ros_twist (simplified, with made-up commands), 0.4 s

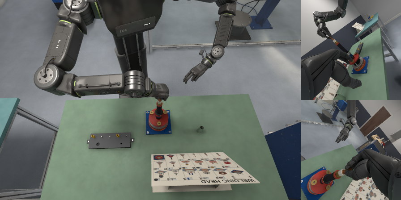R 454 -16 347, 3 2 -100, 1 100 2, 1, tips 13 31 104, 20 43 105, 5 46 105, -9 37 47, -18 35 42. L 343 227 201, 10 -37 -93, -24 89 -38, 59, tips 13 -4 104, 20 -75 105, 5 -75 105, -8 -34 56, -18 -33 50. Base. Camera 741 -161 936, -44 15 -89, 37 93 -2

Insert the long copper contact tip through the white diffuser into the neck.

right_twist: {linear: {x: -0.001, y: 0.002, z: -0.002}, angular: {x: -0.02, y: 0.01, z: -0.44}}
right_gripper: {position: 0.000}
right_thumb: {thumb_x: 0.000, thumb_y: 0.000, thumb_z: 0.000}
right_index: {index_x: 0.000, index_y: 0.000, index_z: 0.000}
right_middle: {middle_x: 0.000, middle_y: 0.000, middle_z: 0.000}
right_ring: {ring_x: 0.000, ring_y: 0.000, ring_z: 0.000}
right_little: {little_x: 0.000, little_y: 0.000, little_z: 0.000}
left_twist: {linear: {x: 0.000, y: 0.000, z: 0.000}, angular: {x: 0.00, y: 0.00, z: 0.00}}
left_gripper: {position: 0.058}
left_thumb: {thumb_x: 0.000, thumb_y: 0.000, thumb_z: 0.000}
left_index: {index_x: 0.000, index_y: 0.000, index_z: 0.000}
left_middle: {middle_x: 0.000, middle_y: 0.000, middle_z: 0.000}
left_ring: {ring_x: 0.000, ring_y: 0.000, ring_z: 0.000}
left_little: {little_x: 0.000, little_y: 0.000, little_z: 0.000}
cmd_vel: {linear: {x: 0.000, y: 0.000}, angular: {z: 0.000}}
